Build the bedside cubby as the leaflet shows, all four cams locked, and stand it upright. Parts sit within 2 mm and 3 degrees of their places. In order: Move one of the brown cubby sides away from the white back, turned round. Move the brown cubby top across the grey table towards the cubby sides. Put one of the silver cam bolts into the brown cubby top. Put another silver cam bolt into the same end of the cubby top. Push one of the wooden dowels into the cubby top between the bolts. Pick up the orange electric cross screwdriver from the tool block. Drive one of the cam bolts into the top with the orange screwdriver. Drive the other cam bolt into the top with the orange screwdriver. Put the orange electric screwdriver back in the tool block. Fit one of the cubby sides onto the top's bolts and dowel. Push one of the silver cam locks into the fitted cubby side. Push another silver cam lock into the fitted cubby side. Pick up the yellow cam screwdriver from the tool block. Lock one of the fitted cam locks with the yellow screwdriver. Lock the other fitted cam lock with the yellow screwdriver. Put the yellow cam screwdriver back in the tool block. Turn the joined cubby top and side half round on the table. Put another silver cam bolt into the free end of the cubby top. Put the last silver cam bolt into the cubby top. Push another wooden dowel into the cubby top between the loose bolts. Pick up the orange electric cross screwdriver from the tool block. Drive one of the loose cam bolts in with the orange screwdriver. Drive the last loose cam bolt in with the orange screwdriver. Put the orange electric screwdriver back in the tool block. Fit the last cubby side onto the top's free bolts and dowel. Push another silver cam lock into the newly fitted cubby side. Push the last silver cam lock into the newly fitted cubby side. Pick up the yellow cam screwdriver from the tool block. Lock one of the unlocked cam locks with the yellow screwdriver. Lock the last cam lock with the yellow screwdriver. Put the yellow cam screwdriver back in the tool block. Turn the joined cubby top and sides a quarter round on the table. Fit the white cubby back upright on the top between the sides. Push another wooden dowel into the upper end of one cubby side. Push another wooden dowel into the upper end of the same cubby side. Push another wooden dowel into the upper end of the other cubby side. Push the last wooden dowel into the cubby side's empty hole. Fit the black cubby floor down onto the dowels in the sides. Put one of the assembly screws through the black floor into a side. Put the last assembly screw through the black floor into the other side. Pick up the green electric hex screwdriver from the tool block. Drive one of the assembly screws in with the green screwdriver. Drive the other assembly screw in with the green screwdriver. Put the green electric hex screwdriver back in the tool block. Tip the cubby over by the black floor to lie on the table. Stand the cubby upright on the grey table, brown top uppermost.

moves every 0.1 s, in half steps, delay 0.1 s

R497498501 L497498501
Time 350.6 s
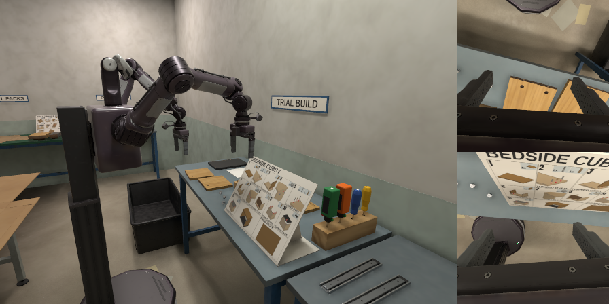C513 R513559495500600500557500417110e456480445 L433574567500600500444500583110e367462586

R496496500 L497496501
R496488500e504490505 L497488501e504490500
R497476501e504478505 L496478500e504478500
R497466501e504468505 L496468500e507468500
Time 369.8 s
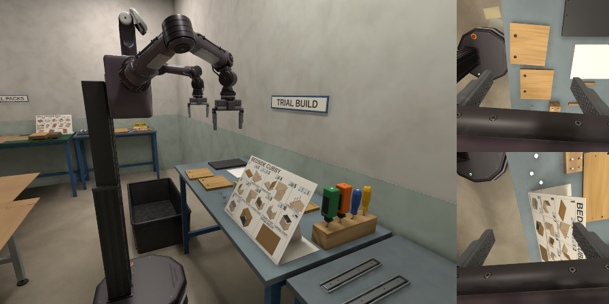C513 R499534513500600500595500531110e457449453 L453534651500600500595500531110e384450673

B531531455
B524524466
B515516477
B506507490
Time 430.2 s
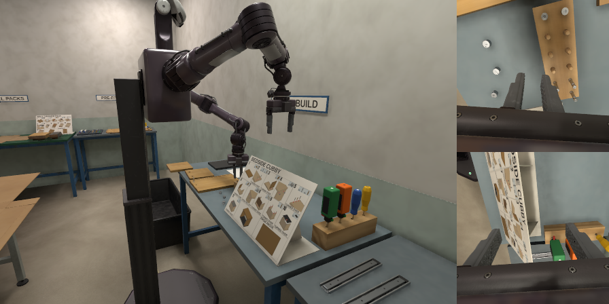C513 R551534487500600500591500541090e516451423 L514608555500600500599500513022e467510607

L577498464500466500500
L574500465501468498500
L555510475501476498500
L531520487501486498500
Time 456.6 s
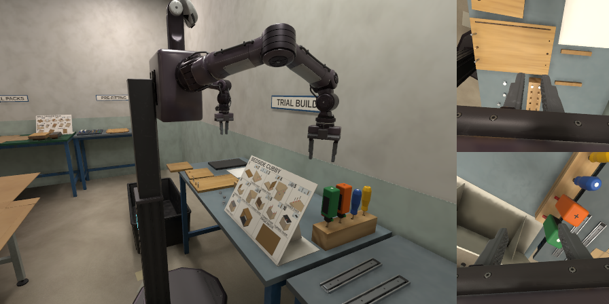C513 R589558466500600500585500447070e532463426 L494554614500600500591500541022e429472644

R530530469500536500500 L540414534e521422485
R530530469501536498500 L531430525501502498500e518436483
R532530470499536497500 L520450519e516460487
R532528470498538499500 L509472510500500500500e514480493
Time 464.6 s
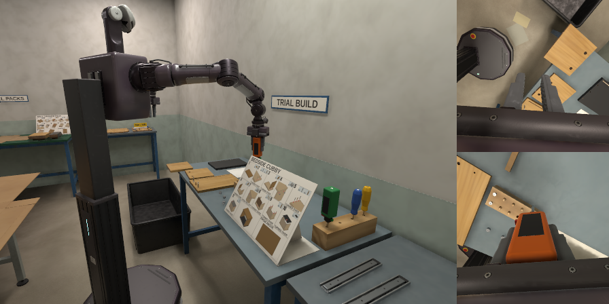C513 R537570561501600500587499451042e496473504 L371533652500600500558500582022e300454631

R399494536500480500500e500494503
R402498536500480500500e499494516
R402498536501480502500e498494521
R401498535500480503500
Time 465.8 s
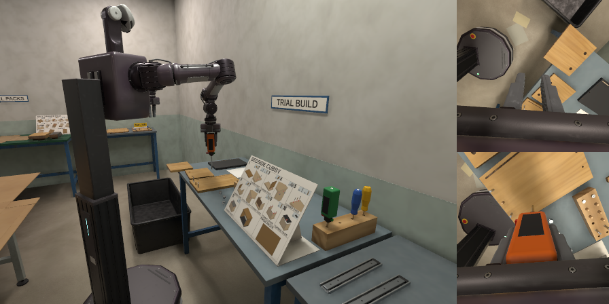C513 R471569585501600500600499495042e494471519 L370533652500600500558500582022e300454631

R403498534501480502500e473502570
R404504532500480500500e465502579
R413512531500480500500
R443530521501484502500
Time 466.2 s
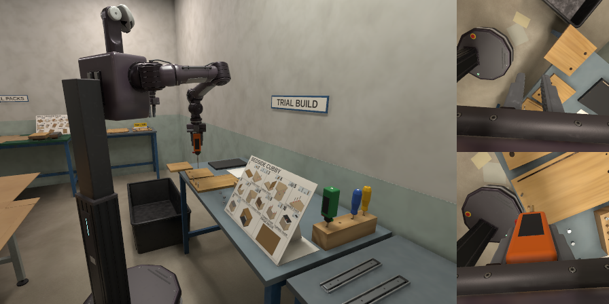C513 R448571594501600500599499512042e486472538 L370533652500600500558500582022e300454631

R476544505500488500500
R498540497500494500500
R502530496
R502516496
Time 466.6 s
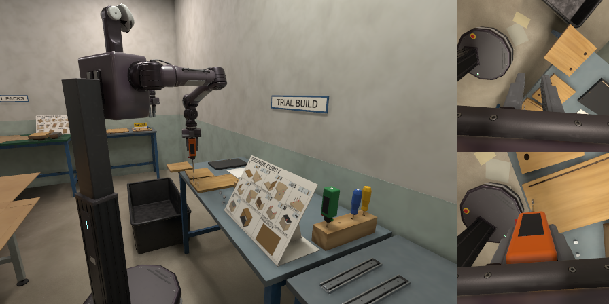C513 R445579596500600500598500517042e484477542 L370533652500600500558500582022e300454631

hold
hold
hold
hold
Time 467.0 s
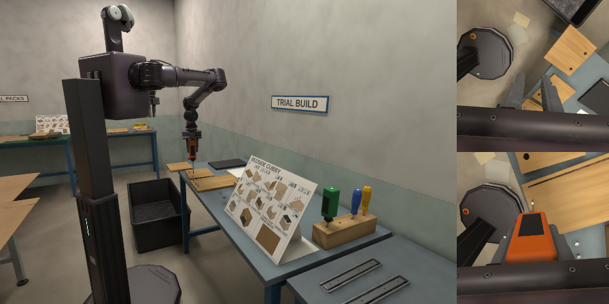C513 R445581596500600500598500517042e484478542 L370533652500600500558500582022e300454631

hold
R502498496
R504498495
R504498495
hold
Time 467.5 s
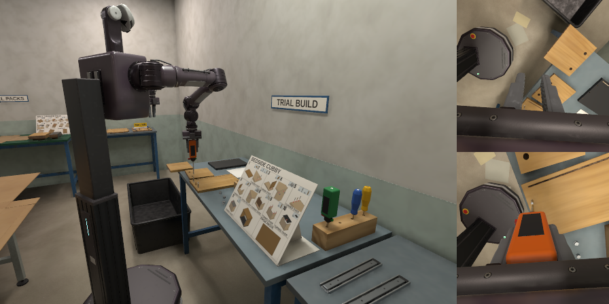C513 R445581595500600500598500517042e484478542 L370533652500600500558500582022e300454631

hold
R498504497
R496512498501500502500
R496516498
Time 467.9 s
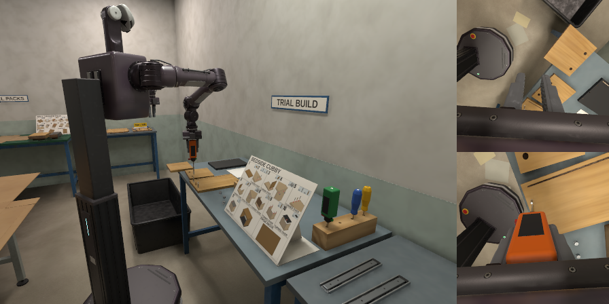C513 R445581595500600500598500517042e484479542 L370533652500600500558500582022e300454631

R499512498
R500508497
R500508497
R500508497
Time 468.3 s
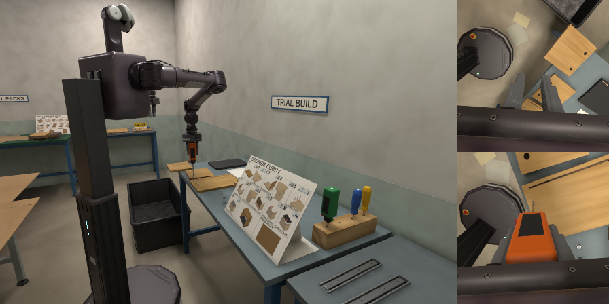C513 R445585595500600500598500517042e484481542 L370533652500600500558500582022e300454631

R500510497
R500510497
R501510494e496504505
R502512496e496504505
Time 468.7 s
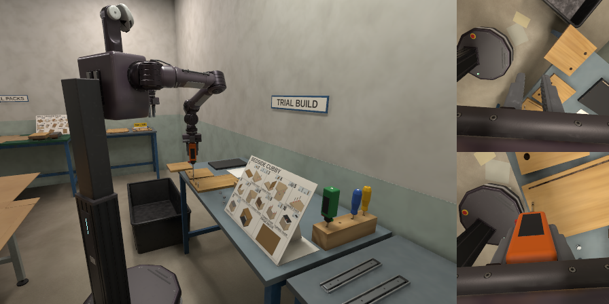C513 R445586596500600500598500518042e484481543 L370533652500600500558500582022e300454631

Re496506505
hold
R501512494
hold
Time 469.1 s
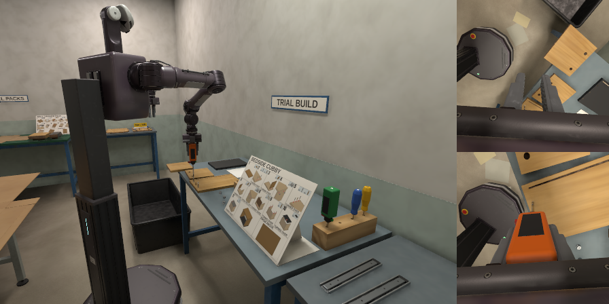C513 R445586596500600500598500518042e483481544 L370533652500600500558500582022e300454631

hold
hold
hold
R502512496
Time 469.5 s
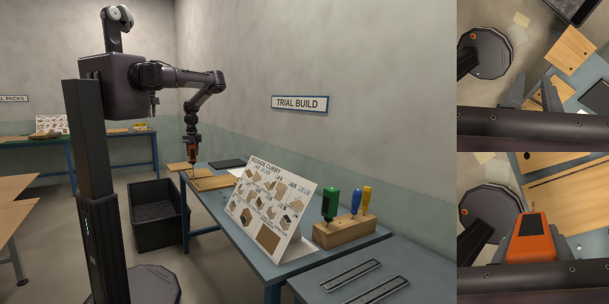C513 R445586596500600500598500518042e483481543 L370533652500600500558500582022e300454631

hold
hold
R499512496
hold
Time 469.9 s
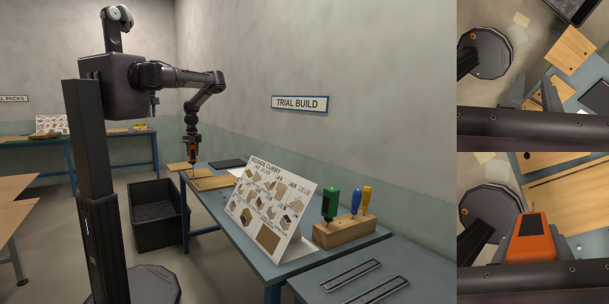C513 R445586596500600500598500518042e483481543 L370533652500600500558500582022e300454631

R501512494
hold
R502512496
hold
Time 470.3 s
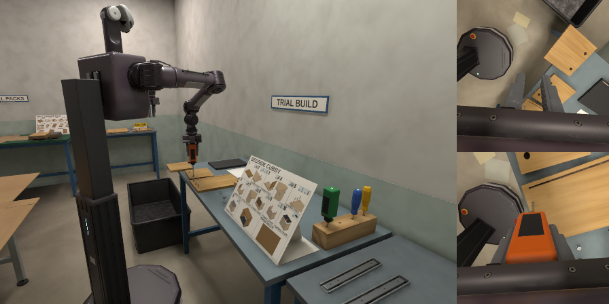C513 R445586596500600500598500518042e483481544 L370533652500600500558500582022e300454631

R501514494
hold
hold
R502514496
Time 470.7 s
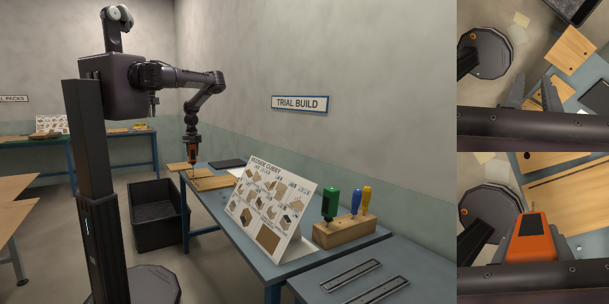C513 R445587596500600500598500518042e483481544 L370533652500600500558500582022e300454631

hold
hold
R499514496
hold
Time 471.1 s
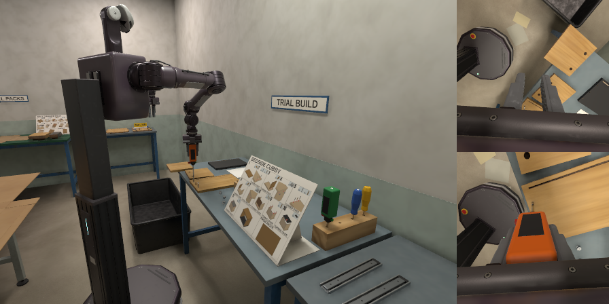C513 R445587596500600500598500519042e483481544 L370533652500600500558500582022e301454631

R501516494
hold
hold
R502516496
